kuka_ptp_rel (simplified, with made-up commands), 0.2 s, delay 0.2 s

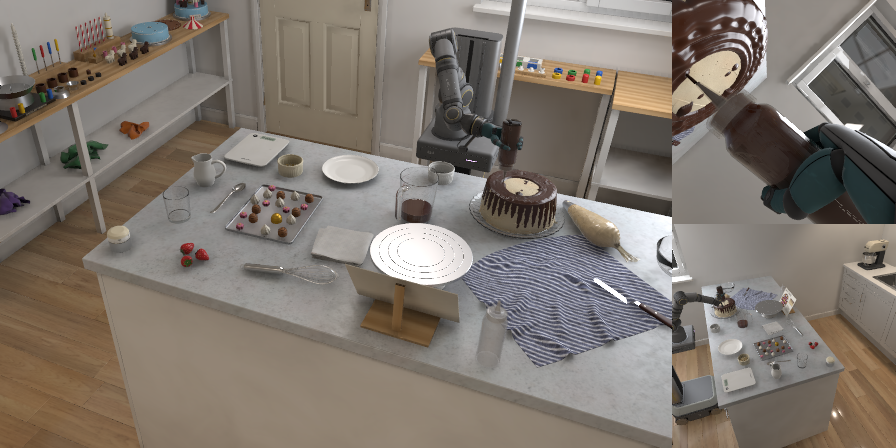R joints 26 25 45 107 -86 -55 -40, 515 288 248, 77 63 -4, -64 77 0, 23, tips 13 22 103, 17 61 103, 4 54 104. Torso joints 577. Base. Camera 2326 477 1162, -76 -32 -57, -39 92 1

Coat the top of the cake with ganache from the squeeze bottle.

PTP_REL {A1 -0.54, A2 -2.15, A3 1.25, A4 2.57, A5 3.25, A6 0.63, A7 -1.68}
GRIP(7.9)
